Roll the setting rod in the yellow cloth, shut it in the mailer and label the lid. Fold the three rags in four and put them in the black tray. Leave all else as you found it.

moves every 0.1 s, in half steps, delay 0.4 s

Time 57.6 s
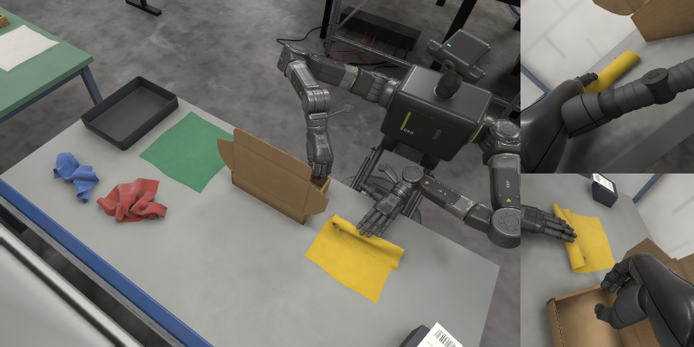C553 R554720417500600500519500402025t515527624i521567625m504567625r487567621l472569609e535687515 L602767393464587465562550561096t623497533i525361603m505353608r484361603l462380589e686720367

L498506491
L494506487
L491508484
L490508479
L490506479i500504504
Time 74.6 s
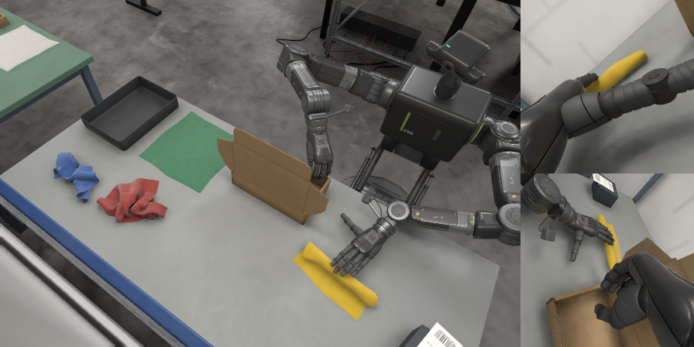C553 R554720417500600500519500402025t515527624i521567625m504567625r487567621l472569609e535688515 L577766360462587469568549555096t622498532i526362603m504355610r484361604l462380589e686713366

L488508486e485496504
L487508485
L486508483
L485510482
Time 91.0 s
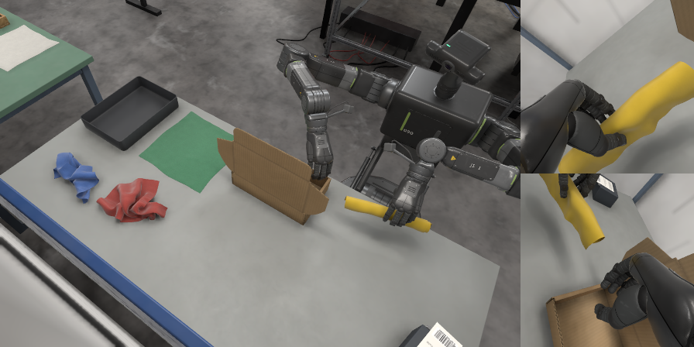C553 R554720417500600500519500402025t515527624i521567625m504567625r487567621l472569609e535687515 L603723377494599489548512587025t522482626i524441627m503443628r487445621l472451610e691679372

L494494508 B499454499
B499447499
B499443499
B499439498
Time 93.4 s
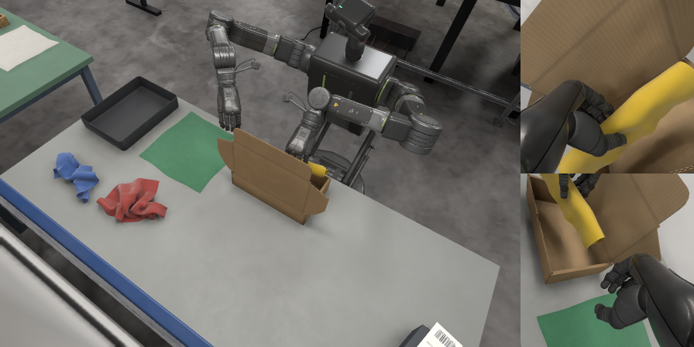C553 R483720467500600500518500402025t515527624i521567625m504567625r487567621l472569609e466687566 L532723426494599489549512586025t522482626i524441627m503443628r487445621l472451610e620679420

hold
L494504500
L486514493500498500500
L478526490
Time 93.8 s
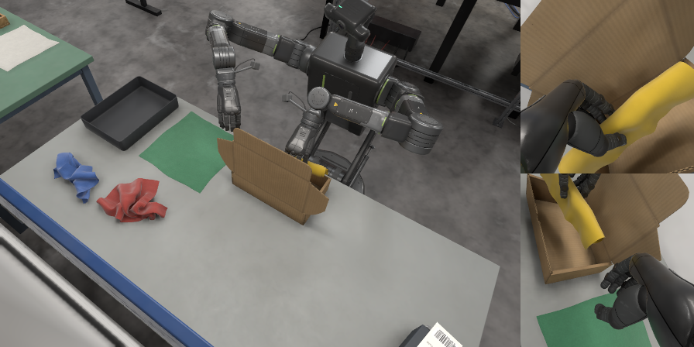C553 R483720467500600500518500402025t515527624i521567625m504567625r487567621l472569609e466687566 L532723426494599489549512586025t522482626i524441627m503443628r487445621l472451610e620679420

L474532485501496502500
L477536488501496502500
L485534489
L492532494500498500500
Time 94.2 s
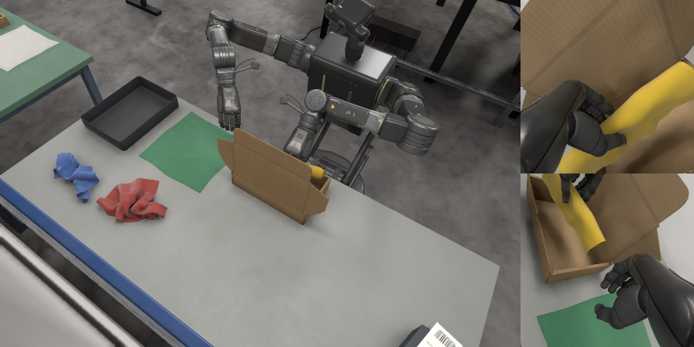C553 R483720467500600500518500402025t515527624i521567625m504567625r487567621l472569609e466687566 L529726425495599489549512587025t522482626i524441627m503443628r487445621l472451610e618680420

L498530494
L500526497e492512499
L500526497e497512497
L500524497e496510498
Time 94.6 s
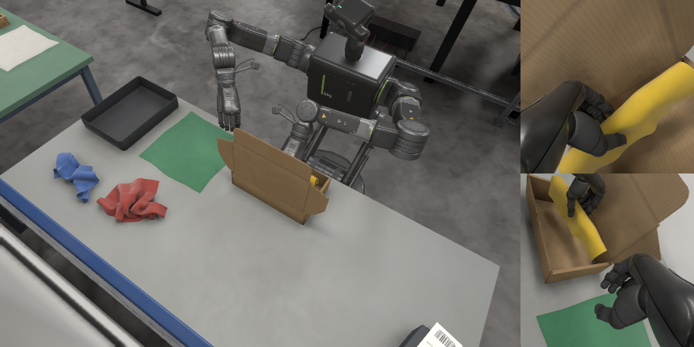C553 R483720467500600500518500402025t515527624i521567625m504567625r487567621l472569609e466687566 L525734422494599489547512588025t522482626i524441627m503443628r487445621l472451610e613685419

L502522499
L503516500
L503510500
hold
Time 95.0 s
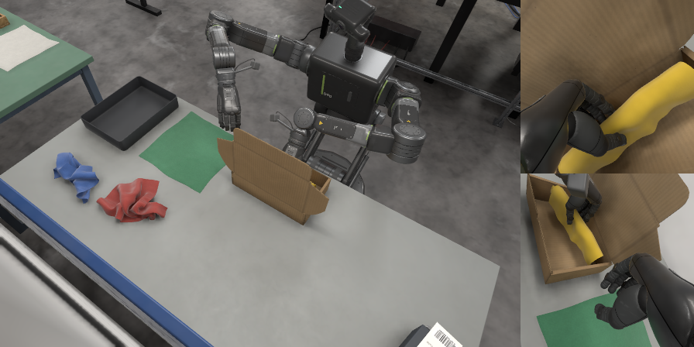C553 R483720467500600500518500402025t515527624i521567625m504567625r487567621l472569609e466687566 L524741422495599489546512588025t522482626i524441627m503443628r487445621l472451610e612688419

L503496500
hold
hold
hold
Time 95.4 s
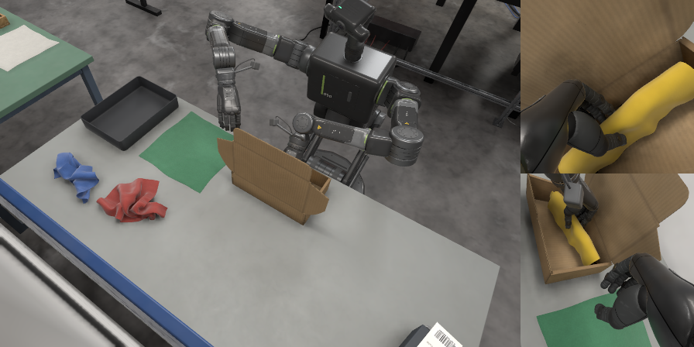C553 R483720467500600500518500402025t515527624i521567625m504567625r487567621l472569609e466688566 L524745421495599489546512588025t522482626i524441627m503443628r487445621l472451610e611690418

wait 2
L504498502497500503500
L503502503494500505500
L504510505488500507500
L504512505485500507500
L507512505490500506500
L506508508494500505500
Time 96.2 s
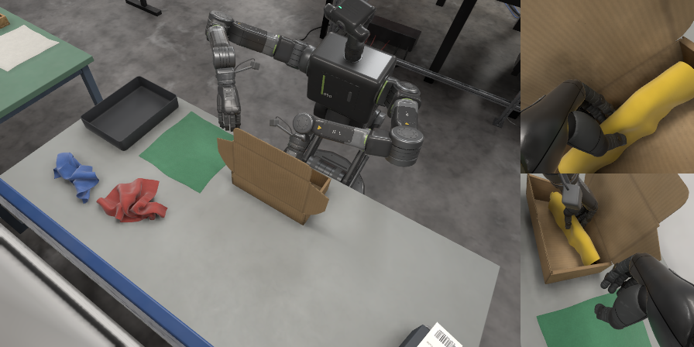C553 R483720467500600500518500402025t515527624i521567625m504567625r487567621l472569609e466688566 L524746421494599488546514588025t522482626i524441627m503443628r487444621l472451610e611690418

L510508512
L512506514
L512506514
L512506514502500499500
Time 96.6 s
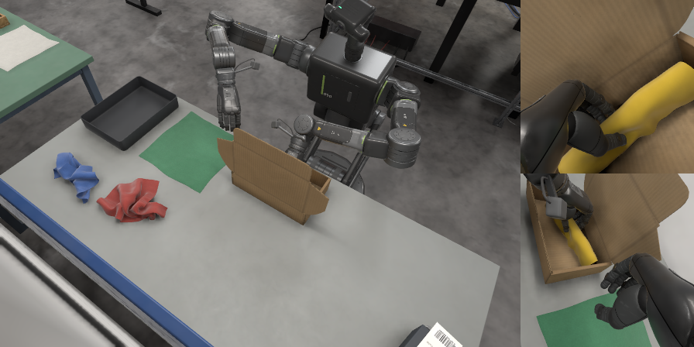C553 R483720467500600500518500402025t515527624i521567625m504567625r487567621l472569609e466688566 L524749422489597480545523586025t522482626i524441627m503443628r487444621l472451610e611692418

L509508511506500495500
L506508508512500493500e500500500
L505506506513500494500e500502500
L505504503510500497500e500504500
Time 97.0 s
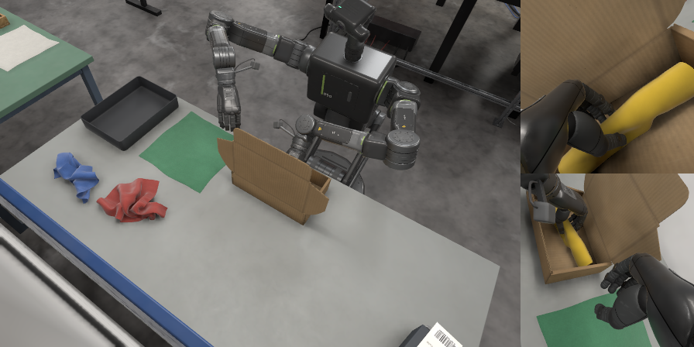C553 R483720467500600500518500402025t515527624i521567625m504567625r487567621l472569609e466688566 L526752424488597479545524586025t522482626i524441627m503443628r487444621l472451610e611694418

L505502503506500498500
hold
hold
hold
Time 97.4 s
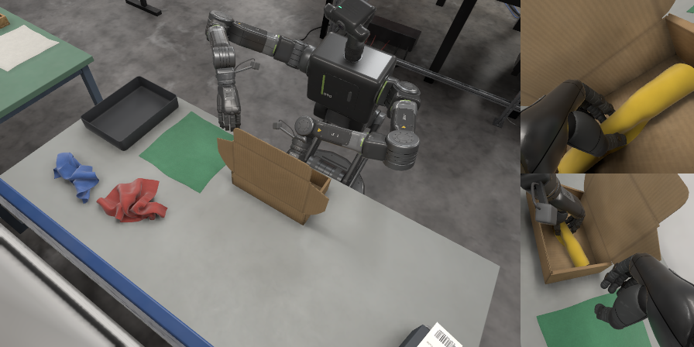C553 R483720467500600500518500402025t515527624i521567625m504567625r487567621l472569609e466688566 L527754426493599486546516587025t522482626i524441627m503443628r487444621l472451610e611694417

L503502500t498455485i496519493m502514493r501502499l500499500
Lt496471493i497508497m501501497r500492501l497488502
Lt494495498i499489499m501488498r500482501l498475502
Lt493508499i499479498m501479498r500479500l501469500
Lt494512499i498481497m501482498r501484500l502477498
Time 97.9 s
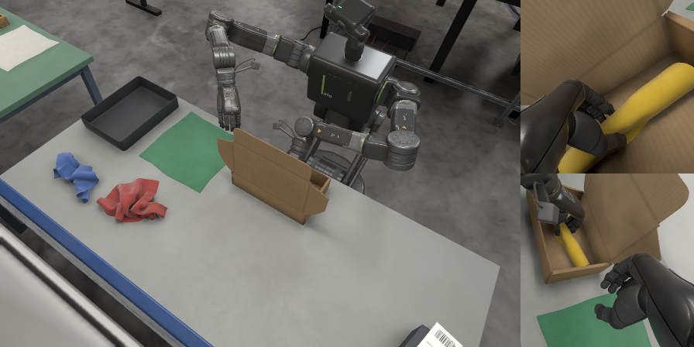C553 R483720467500600500518500402025t515527624i521567625m504567625r487567621l472569609e466688566 L527754426493599488546514588025t522482626i524441627m503443628r487444621l472451610e611695417

Lt496513499i498484497m501485498r500489499
Li499495499m500493499r500494500l501495498
Lt500501500m500498500l501497499
Li500502501r500498500
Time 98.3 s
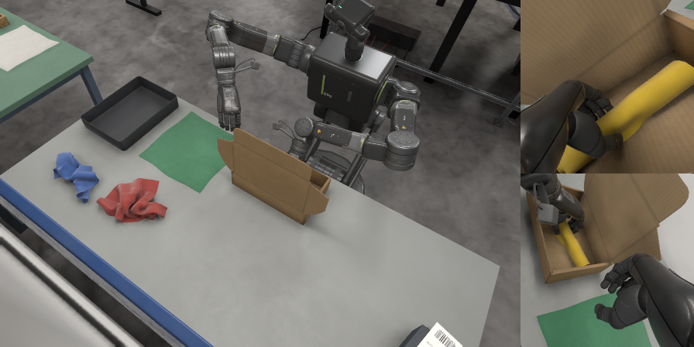C553 R483720467500600500518500402025t515527624i521567625m504567625r487567621l472569609e466688565 L527755426493599488546514588040t516481625i522426627m504427626r487426622l471424611e611695417

Lt501498500
hold
hold
L503492500
L504482502
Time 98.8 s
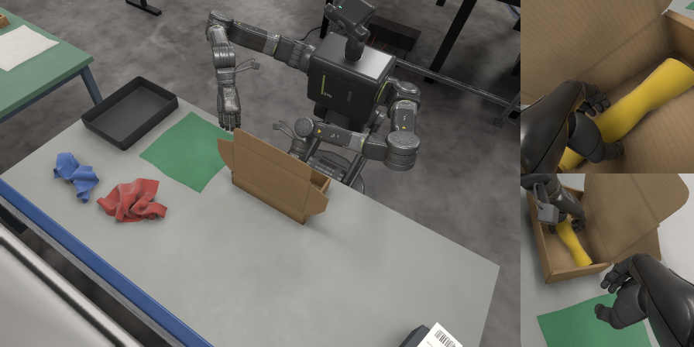C553 R483720467500600500518500402025t515527624i521567625m504567625r487567621l472569609e466688565 L527755426493599488546514588058t514490624i521417625m504418626r488417622l473415609e611695417

L504470502
L503458500
L503450500e505470506
L504444502
L505438506498502501500
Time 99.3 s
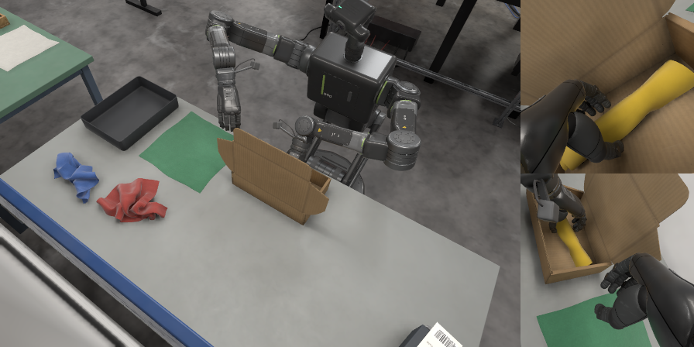C553 R483720467500600500518500402025t515527624i521567625m504567625r487567621l472569609e466688565 L527753426493599488546514588056t515489624i521418625m504418626r488417622l473415609e611694417

L506436508498504501500
L509428511497504503500
L513422515496506501500e517456511
L514428517496506501500
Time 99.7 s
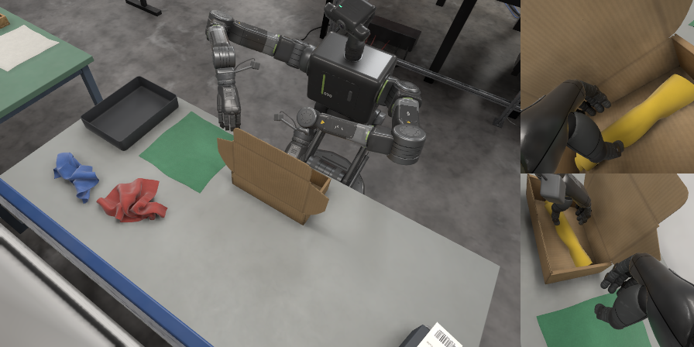C553 R483720467500600500518500402025t515527624i521567625m504567625r487567621l472569609e466687566 L527743426493599488546514588056t515489624i521418625m504418626r488417622l473415609e612689418

L512446514498504501500
L508470506
L504488502
hold
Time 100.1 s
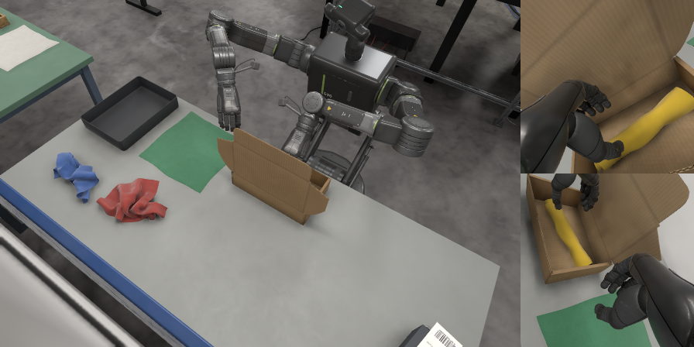C553 R483720467500600500518500402025t515527624i521567625m504567625r487567621l472569609e466687566 L529728429492599485549517585056t515489624i521418625m504418626r488417622l473415609e615682420

hold
L501478502497502503500t500497501i500503500m500503500r500503500l500504500
L500456503495502504500t500495501i500505500m500505500r500505500l500506500
L498430504493504504500t500495500m500505500r500505500l500506500
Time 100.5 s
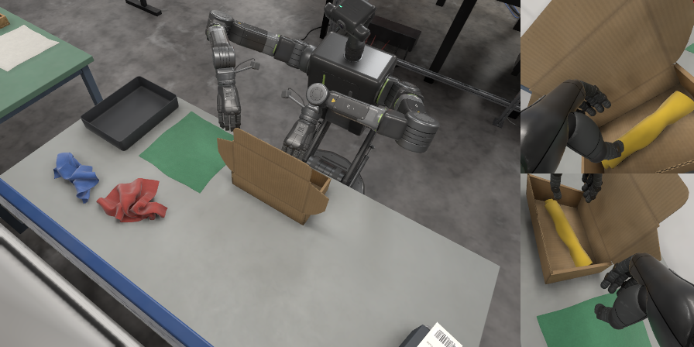C553 R483720467500600500518500402025t515527624i521567625m504567625r487567621l472569609e466687565 L530723430491599485550517585056t515489624i521418625m504418626r488417622l473415609e617678421

L497414505491506505500t500496500i500505500m500505500r500505500l500505500e507462518
L497406503490506506500t500496500r500504500e511458519
L497404500490504506500t500497500e508462519
L496400493491502508500t501490498i500505499m500503499e505466519
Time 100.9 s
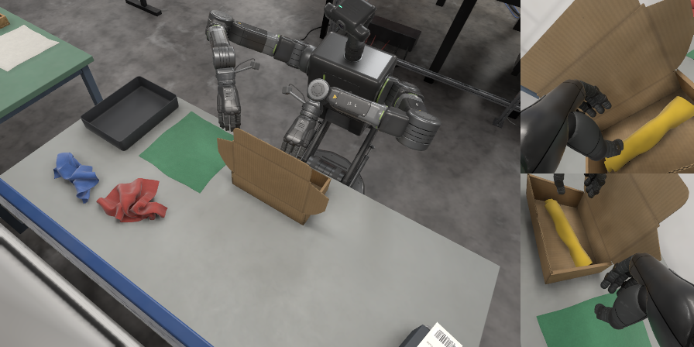C553 R483720467500600500518500402025t515527624i521567625m504567625r487567621l472569609e466687565 L529717430489598483551520584050t515486625i521421626m504421626r488420622l473419609e617677421

L494400487492502506500t500499500i500502500m500501500e502466522
L488400479494502505500i501500500e497468524
L480402470495500504500
L475426461497500503500
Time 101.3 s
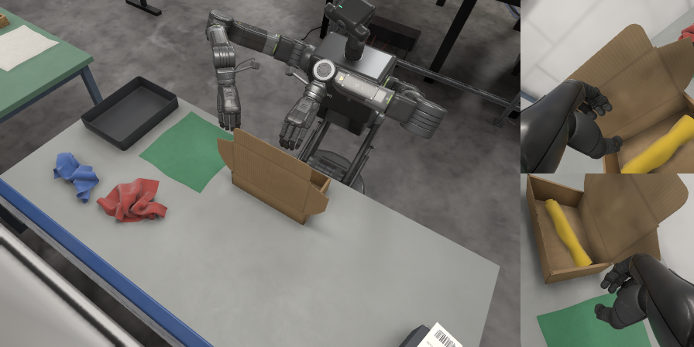C553 R483720467500600500518500402025t515527624i521567625m504567625r487567621l472569609e466687566 L528698430485596477553528580042t515482625i521425626m504425626r488425622l473423609e619669425

L473456455
L465484443500500500500
R503498500 L462498436503500497500
L469506448505500496500
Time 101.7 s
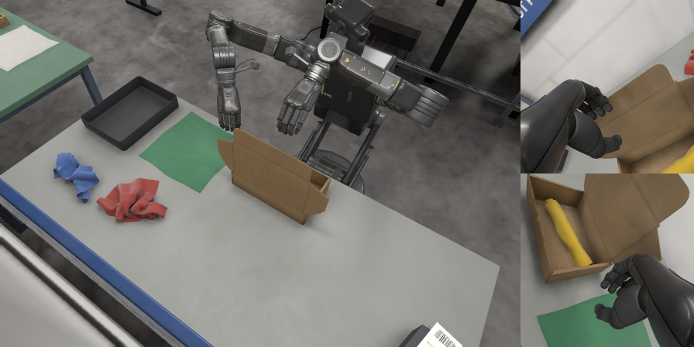C553 R483720467500600500518500402025t515527624i521567625m504567625r487567621l472569609e466688565 L524677425482595473552532579040t515481625i521426625m504426626r488425622l473423609e618662430

L481508469506500498500e480506504
L491514484506500498500
L498522491506500498500
L499534493505500496500
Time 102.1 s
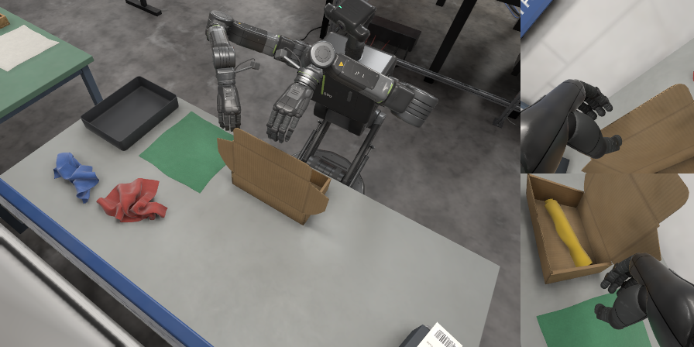C553 R483720467500600500518500402025t515527624i521567625m504567625r487567621l472569609e466688565 L517675415483595474553531579040t515481625i521426625m504426626r488425622l473423609e612663431

L500540494505500496500
L500538497506500498500
L502528499504500499500
L503514500
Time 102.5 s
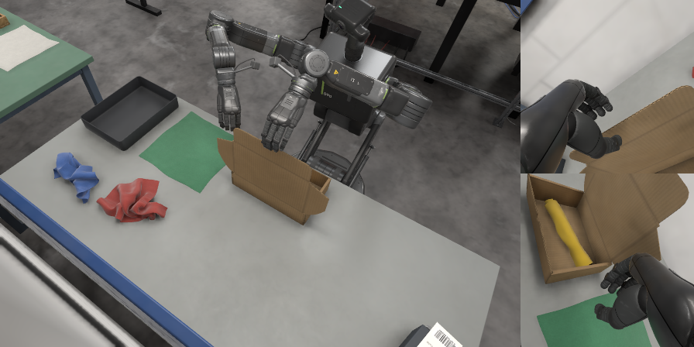C553 R483720467500600500518500402025t515527624i521567625m504567625r487567621l472569609e466688566 L514679410486597479554525580040t515481625i521426625m504426626r488425622l473423609e609665431

hold
hold
hold
Lt500494500i500505500m500505500r500505500l500506500
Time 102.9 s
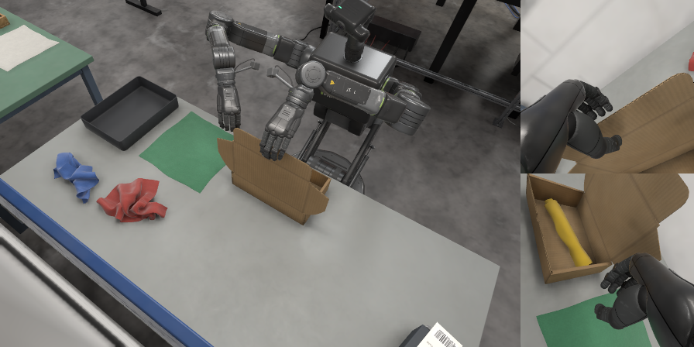C553 R483720467500600500518500402025t515527624i521567625m504567625r487567621l472569609e466688565 L513686409488598483554521581040t515481625i521426625m504426626r488425622l473423609e608669429

hold
Li500505500m500506500r500505500
Lt500495500i500505500m500506500r500505500l500505500
Lt500495500i500505500m500505500r500505500l500505500
Lt500495500i500505500m500506500r500505500
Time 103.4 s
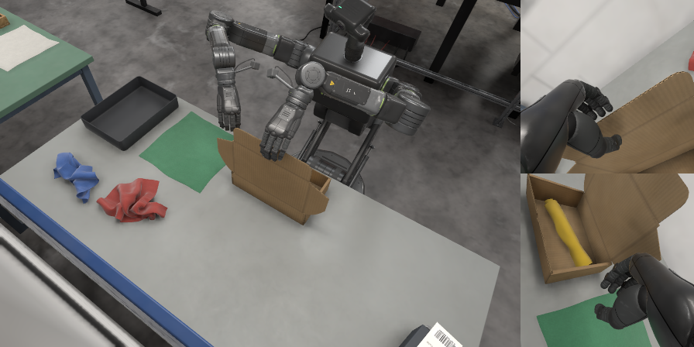C553 R483720467500600500518500402025t515527624i521567625m504567625r487567621l472569609e466688566 L513687409488598482554521581036t515478625i521428625m504428626r488427622l473426609e608669429

Lt500495500i500505500m500506500r500505500l500505500
Lt500495500i500505500m500506500r500505500l500504500
Lt500495500i500505500m500506500r500505500l500504500
Lt500495500i500505500m500506500r500505500l500504500
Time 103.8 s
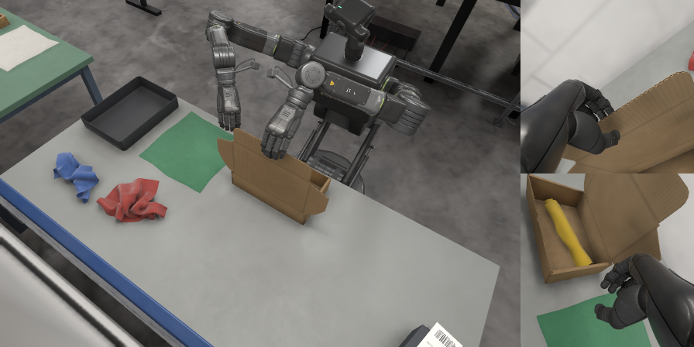C553 R483720467500600500518500402025t515527624i521567625m504567625r487567621l472569609e466688566 L513687409488598482554521581023t515472625i521434625m504435626r488434622l473432609e608669429

Lt500495500i500505500m500506500r500505500l500504500
Lt500495500i500506500m500506500r500505500l500504500
Lt500495500i500506500r500506500l500504500
Lt500498500i500506500m500501500r500506500l500504500
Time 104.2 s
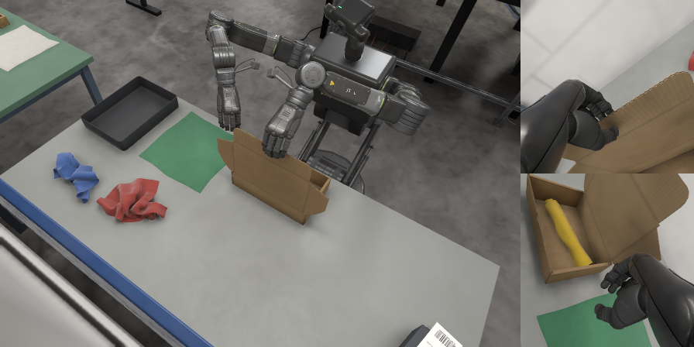C553 R483720467500600500518500402025t515527624i521567625m504567625r487567621l472569609e466688565 L513687409488598482554521581010t515466625i521440626m504442626r488439622l473437609e608669429

Lt500495498i499502499m500502498r500507500l500508500
Lt501490496i499503498m500503498r500502499
Lt501486495i499504497m500504498r500503499
Li500502498r500502499l501501500
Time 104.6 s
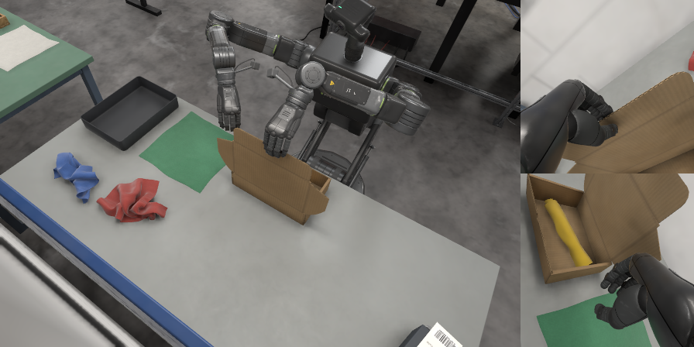C553 R483720467500600500518500402025t515527624i521567625m504567625r487567621l472569609e466688565 L513686409488598482554521581001t515462625i522446626m504447627r487446622l473442609e608669429

Li500501498r500502499
Lt501487496
L503498500500498500500
hold
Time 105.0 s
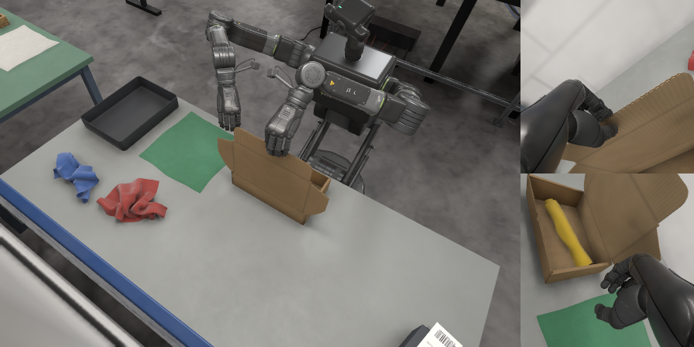C553 R483720467500600500518500402025t515527624i521567625m504567625r487567621l472569609e466688565 L513686409488598482555521581000t515463625i521449626m504449625r487448622l472447610e608669429

hold
L505498503495500504500
L508498506492500506500
L511500509488500510500
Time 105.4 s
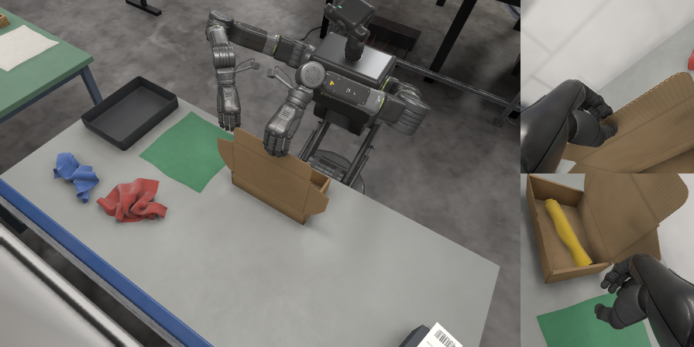C553 R483720467500600500518500402025t515527624i521567625m504567625r487567621l472569609e466688565 L513687409489598483555521581000t515462625i521448625m504448625r487448622l472446610e608669429

L510502512485498513500
L510502512480498514500
L510504512480498514500e522496495
L510506512480498514500
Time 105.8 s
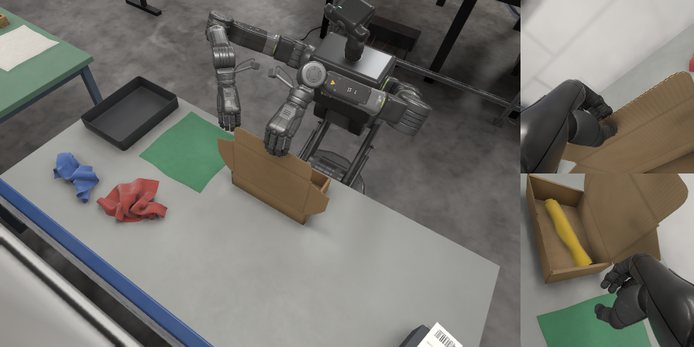C553 R483720467500600500518500402025t515527624i521567625m504567625r487567621l472569609e466688565 L514687410486597479555525580000t515462625i521448625m504448625r487448622l472446610e610669428

L512508511482498513500
L511510509482500513500i500501499m500503498r501503499l501505498
L509512508483498514500
L508514506483498514500
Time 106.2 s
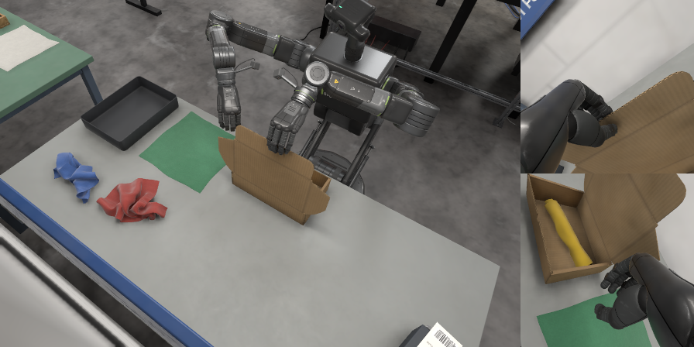C553 R483720467500600500518500402025t515527624i521567625m504567625r487567621l472569609e466688565 L515687412477591466551541575000t515462625i521448625m504448625r487447622l472445610e614669427

L508518506480498514500
L508520506480498514500
L507522505483498514500
L505526503483498514500e493508498
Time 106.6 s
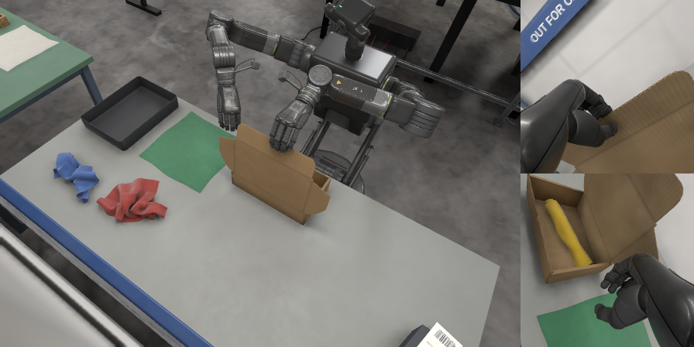C553 R483720467500600500518500402025t515527624i521567625m504567625r487567621l472569609e466687565 L516687414469583454547555569000t515462625i521447624m504448625r487447622l472444610e618669425

L504530502483496514500t501489496r501504498l503506498
L504532502485496513500i500505498l501506498
L502534499485498513500
L500532497488498510500r501504498l501505499
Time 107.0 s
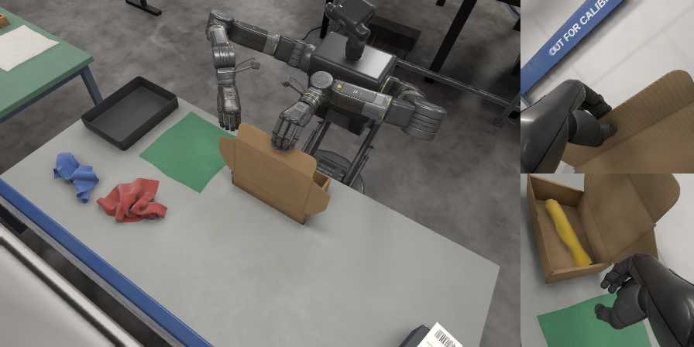C553 R483720467500600500518500402025t515527624i521567625m504567625r487567621l472569609e466687565 L517688415461572443541569559000t515461624i521446625m504447625r487447623l471443611e619670424

L500528497491498508500
hold
L499516496
hold
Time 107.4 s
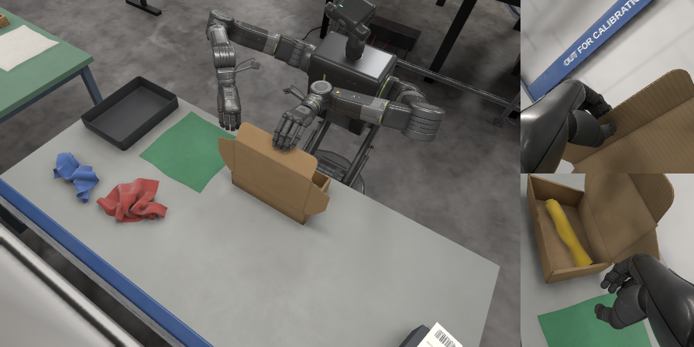C553 R484720467500600500518500402025t515527624i521567625m504567625r487567621l472569609e466687565 L518690416455560434534580549000t515459623i522446625m504446626r487446623l471443610e619672423

L500512497
hold
hold
L500512497498498501500
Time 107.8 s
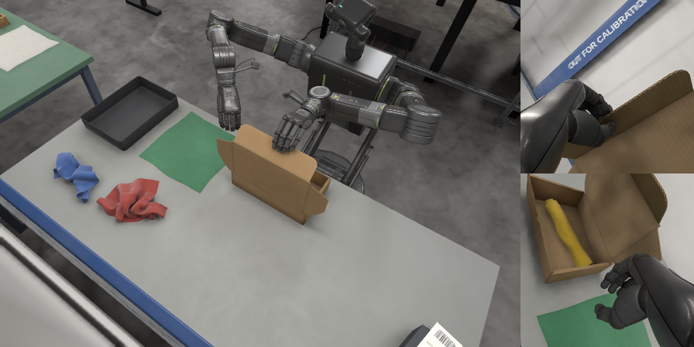C553 R483720467500600500518500402025t515527624i521567625m504567625r487567621l472569609e466687565 L518692416454557432532582547000t515459623i522446625m504446626r487446622l472445610e618673423

L500514497495498504500t502490497r500503499l499502499
L502518496491500508500
L500520494488500510500
L500522494486498512500e485514497
